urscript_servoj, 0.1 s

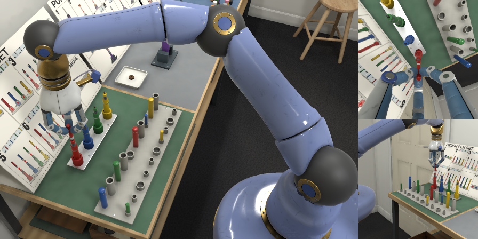R joints -147 -58 -114 71 -52 81 -92, 625 -5 160, 0 0 -100, -50 86 0, 4, tips 0 -9 146, 9 5 146, -9 5 146. Torso joints 532. Base. Camera 257 420 801, 15 -64 -75, -95 -31 7
servoj([-2.5697, -1.0169, -1.9847, 1.2318, -0.9106, 1.4205, -1.6080])
rq_move(247)
set_thumb([0.000, -0.009, 0.146])
set_index([0.009, 0.005, 0.146])
set_middle([-0.009, 0.005, 0.146])
set_torso([0.532])
set_base([0.000, 0.000, 0.0000])

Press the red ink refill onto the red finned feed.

servoj([-2.5687, -1.0212, -1.9868, 1.2375, -0.9142, 1.4128, -1.6052])
rq_move(255)
set_thumb([0.000, -0.001, 0.143])
set_index([-0.001, 0.000, 0.140])
set_middle([0.002, -0.001, 0.140])
